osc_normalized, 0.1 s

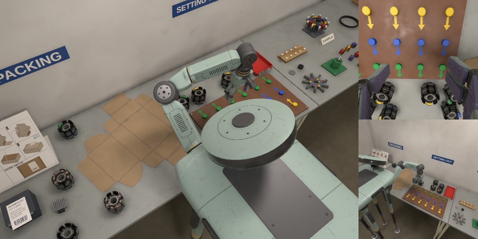R 461 -330 228, 0 -1 -100, 0 100 -1, 93. Base. Camera -101 362 1225, 48 -31 -82, -55 -84 0

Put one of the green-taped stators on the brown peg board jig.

[0.144, 0.103, -0.071, -0.005, -0.007, -0.015, -0.55, 0.000, 0.000, 0.000]
